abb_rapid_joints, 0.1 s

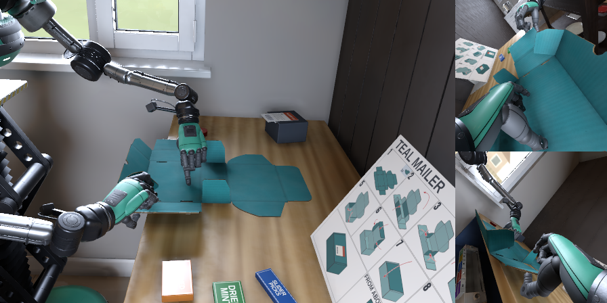R joints -6 39 -18 88 138 -45 -113, 419 -160 903, 42 61 -67, 35 57 74, 28, tips 16 17 107, 16 76 107, 6 43 74, -10 40 66, -22 39 60. L joints 34 24 -42 70 71 -63 -62, 492 89 854, 1 -1 -100, -20 98 -1, 67, tips 15 10 122, 15 -100 125, 6 -44 74, -10 -40 66, -21 -39 60. Torso joints 394. Base. Camera 563 -953 1419, 4 90 -43, 100 -2 5
T_ROB_R: MoveAbsJ [-5.8,39.2,-17.5,88.3,138.4,-44.7,-113.0], vmax, fine, tool0;
T_ROB_R: g_MoveTo 27.9;
T_ROB_R: Set_thumb [15.8,16.8,106.7];
T_ROB_R: Set_index [16.1,76.1,107.4];
T_ROB_R: Set_middle [5.9,43.3,74.1];
T_ROB_R: Set_ring [-10.1,40.1,65.8];
T_ROB_R: Set_little [-21.7,39.3,59.8];
T_ROB_L: MoveAbsJ [34.2,23.8,-42.0,69.7,70.9,-63.3,-62.1], vmax, fine, tool0;
T_ROB_L: g_MoveTo 67.4;
T_ROB_L: Set_thumb [15.4,10.4,122.4];
T_ROB_L: Set_index [15.4,-100.5,124.9];
T_ROB_L: Set_middle [6.3,-43.5,74.5];
T_ROB_L: Set_ring [-10.0,-39.9,66.3];
T_ROB_L: Set_little [-21.0,-38.8,59.7];
Set_torso [393.6];
Set_base [0.0,0.0,0.0];

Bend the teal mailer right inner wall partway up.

T_ROB_R: MoveAbsJ [-6.6,39.8,-16.7,93.1,138.7,-42.7,-110.7], vmax, fine, tool0;
T_ROB_R: g_MoveTo 27.7;
T_ROB_R: Set_thumb [16.8,17.8,106.7];
T_ROB_R: Set_index [16.0,76.1,107.3];
T_ROB_R: Set_middle [6.4,42.5,74.0];
T_ROB_R: Set_ring [-10.2,40.1,65.7];
T_ROB_R: Set_little [-21.5,39.3,59.8];
T_ROB_L: MoveAbsJ [34.1,23.6,-42.3,68.9,70.6,-63.2,-62.5], vmax, fine, tool0;
T_ROB_L: g_MoveTo 52.9;
T_ROB_L: Set_thumb [16.1,7.8,123.5];
T_ROB_L: Set_index [16.7,-91.6,126.8];
T_ROB_L: Set_middle [6.3,-43.6,74.8];
T_ROB_L: Set_ring [-10.2,-40.3,66.0];
T_ROB_L: Set_little [-20.8,-39.2,58.9];
